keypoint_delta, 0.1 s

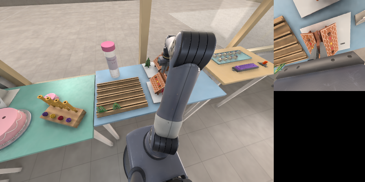R 208 479 560, 1 100 0, 98 -1 20, 8. Base. Head -14 53. Camera 668, 0 80 60, 100 0 0

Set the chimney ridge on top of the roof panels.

R500505499504501503495501501 B500500500
